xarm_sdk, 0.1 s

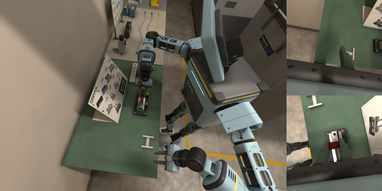R 399 -93 172, 15 49 -86, 95 -30 0, 27. L 409 316 237, 63 -25 -74, -36 -93 0, 30. Base. Camera 539 392 984, -15 -51 -85, -98 20 6
right.set_servo_cartesian([398.6, -93.1, 171.6, -179.9, -30.7, 72.3])
right.set_gripper_position(205)
left.set_servo_cartesian([408.8, 316.0, 236.6, 179.7, -42.2, -21.1])
left.set_gripper_position(229)
base.move(0.0, 0.0, 0.0)

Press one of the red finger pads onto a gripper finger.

right.set_servo_cartesian([399.2, -93.5, 172.6, -179.9, -30.4, 72.3])
right.set_gripper_position(0)
left.set_servo_cartesian([408.9, 316.1, 235.9, 179.7, -42.1, -21.2])
base.move(-0.1, -0.1, 0.0)
